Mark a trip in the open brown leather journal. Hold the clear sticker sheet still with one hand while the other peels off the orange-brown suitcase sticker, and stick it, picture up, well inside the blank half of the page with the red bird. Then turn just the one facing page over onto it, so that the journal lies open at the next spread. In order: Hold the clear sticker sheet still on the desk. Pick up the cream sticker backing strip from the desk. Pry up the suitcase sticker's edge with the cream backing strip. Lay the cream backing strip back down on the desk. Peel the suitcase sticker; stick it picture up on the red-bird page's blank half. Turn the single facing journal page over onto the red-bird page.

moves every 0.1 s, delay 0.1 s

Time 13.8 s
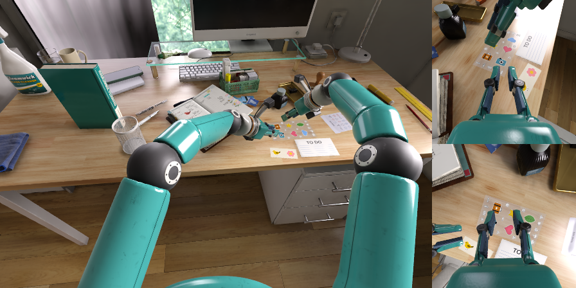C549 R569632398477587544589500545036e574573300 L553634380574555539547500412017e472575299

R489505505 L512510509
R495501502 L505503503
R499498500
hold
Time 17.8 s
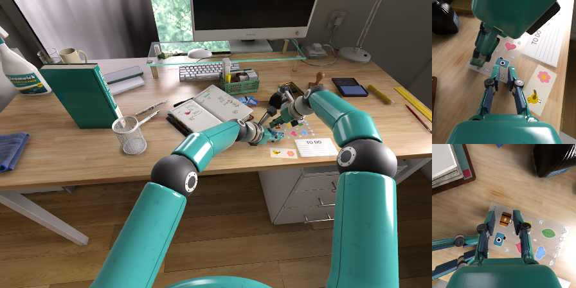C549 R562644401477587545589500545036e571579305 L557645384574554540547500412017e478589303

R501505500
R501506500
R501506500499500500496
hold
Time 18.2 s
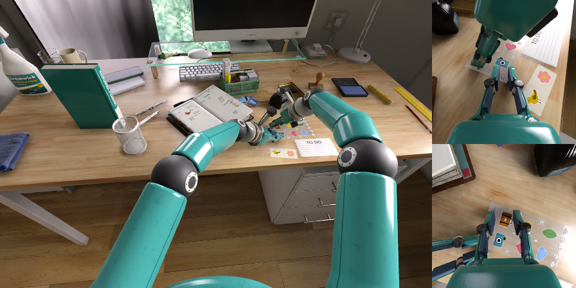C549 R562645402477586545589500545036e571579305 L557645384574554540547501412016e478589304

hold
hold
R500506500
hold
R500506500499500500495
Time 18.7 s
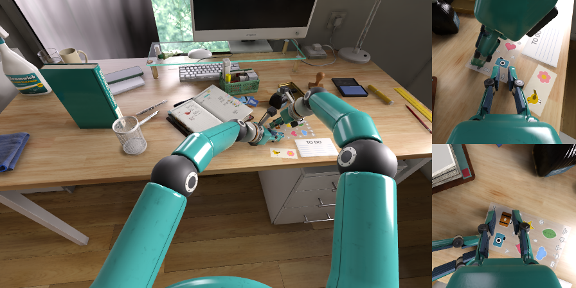C549 R562645402477586545589500545033e571579305 L557645384574554540547501412016e478589304

hold
R500506500
hold
R500506500499500500495
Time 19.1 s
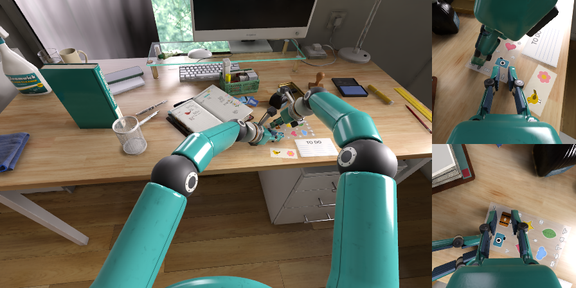C549 R562645402477586545589500545029e571579305 L557645384574554540547501412016e478589304

hold
hold
hold
R500506500499499500496
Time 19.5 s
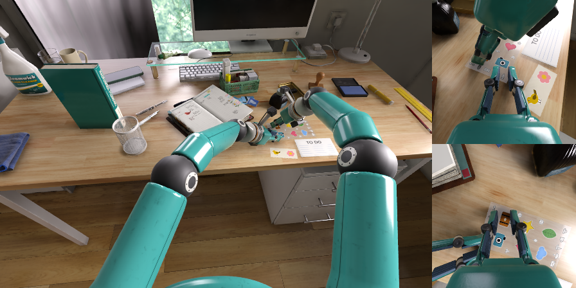C549 R562644402477586545589500545025e571579305 L557645384574554540547501412016e478589304

hold
hold
R500506499499500500497
hold
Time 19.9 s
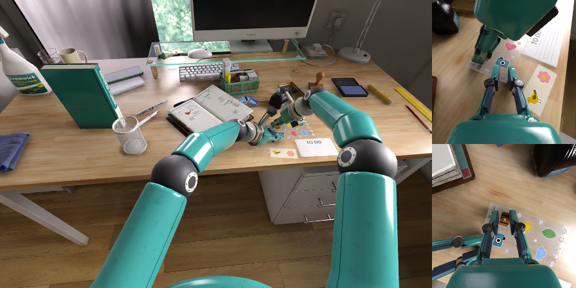C549 R562644402477586545589500545021e571579305 L557645384574554540547501412016e478589304

hold
R500506500499500500497
L500506499
R500506500499500500495
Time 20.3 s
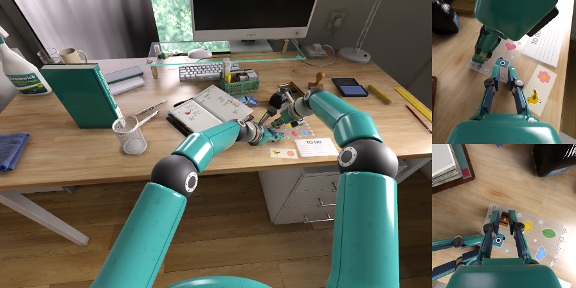C549 R562644402477586545589500545017e571579305 L557645384574554540547501412016e478589304

hold
hold
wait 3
R500505499499500500494
R500505499499500500494
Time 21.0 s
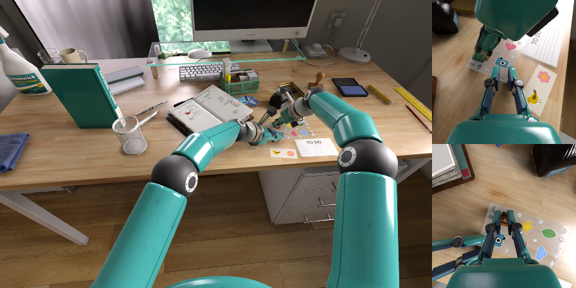C549 R563645402477586545589500545012e571579305 L557645384574554540547500412017e478589304

R500506499499500500494
R500506500499500500495
R501505500
hold
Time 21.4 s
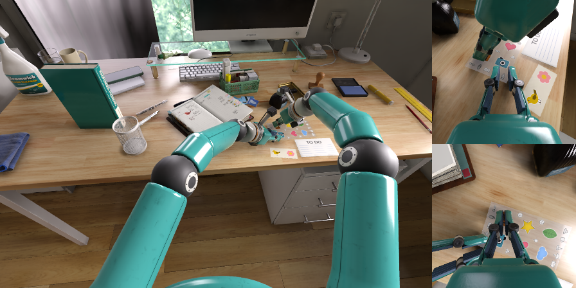C549 R562645402477586545589500545000e571579305 L557645384574554540547500412017e478589304

hold
hold
hold
hold
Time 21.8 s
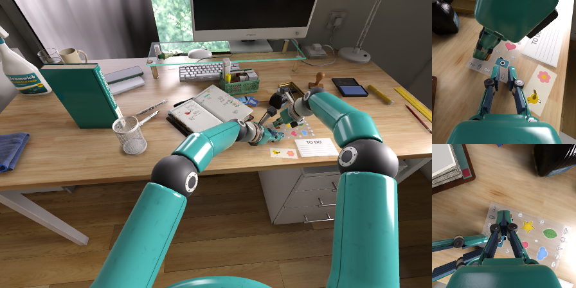C549 R562645401477586545589500545000e571579305 L557645384574554540547500412017e478589304

R501503500
R501501500
R501499500
R501497500
R501495500
R500494500
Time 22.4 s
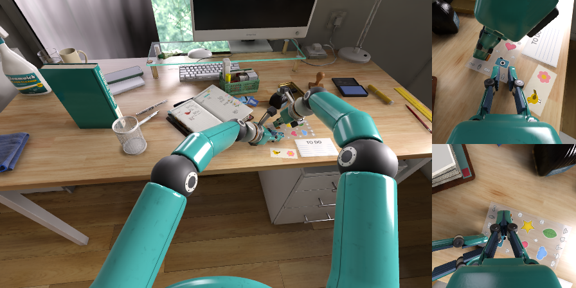C549 R562644401477587545589500545000e571579305 L557645384574554540547500412016e478589303

R500494500
R500495500
hold
hold
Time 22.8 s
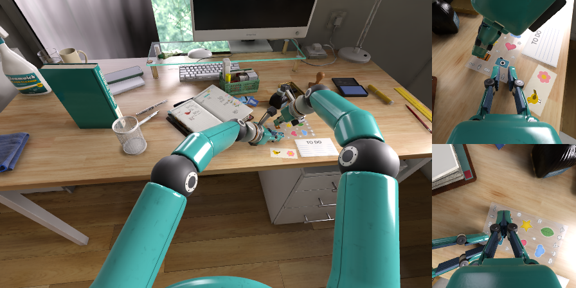C549 R562642401478586545589500545000e571578305 L557645384574554540547500412016e478589304

L500499500500500500500
hold
hold
hold
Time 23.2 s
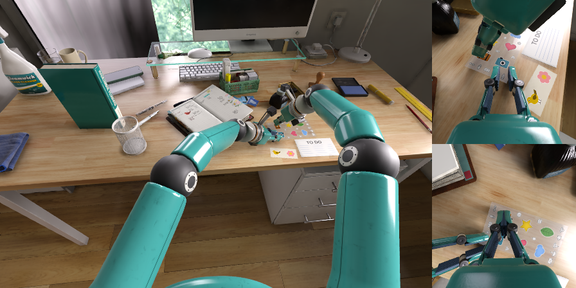C549 R562642401478587545589500545000e571578304 L557645384574554540547500412016e478589303

hold
R511495495500500500512
R522491490500499500500
R528488481500498500500
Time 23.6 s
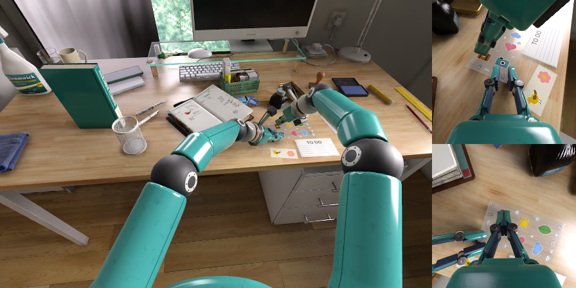C549 R565641400478587545589500545000e572577304 L557645384574554540547500412017e478589303

R527489472500496500500
R519491462501493501500
R510495456501490501500
R504498453501489501500
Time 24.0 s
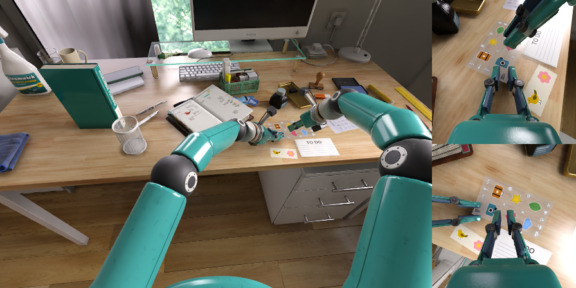C549 R575638387473586544585500552012e580568295 L557645384574554540547500412017e478589303

R498500454501490501500
R484502465501492501500
R470504478500494501500
R467509490
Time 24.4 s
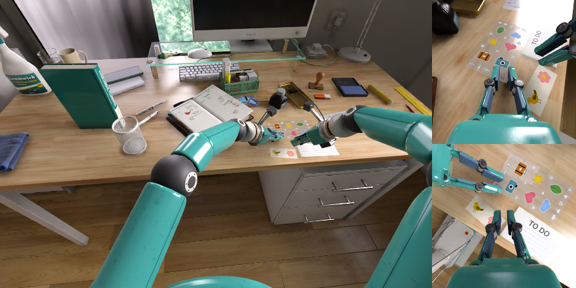C549 R571638370467584542578500563012e584556283 L557645384574554540547500412017e478589303

R473512497
R484513500
R494511500
R499507498500501500500
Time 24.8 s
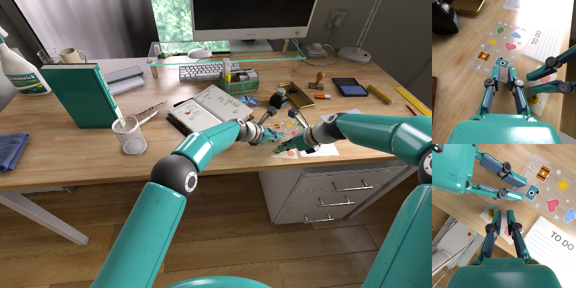C549 R561644369466585541577500564012e581555284 L557645384574554540547500412017e478589303

R501502495500503500500
R501501493500504500500
R500501491499505500500
R500501490499505500500
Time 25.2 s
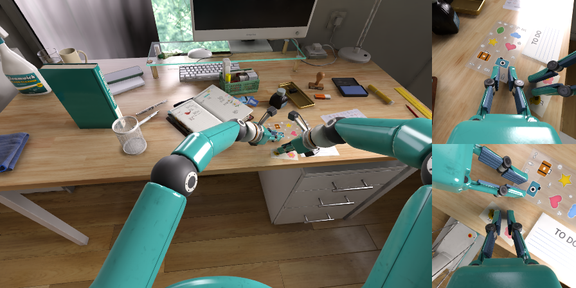C549 R562644367468584543580500561012e581555283 L557645384574554540547500412017e478589303

R500501490499505500500
R501501490500506500500
R500501490500506500500
R500501491499505500500
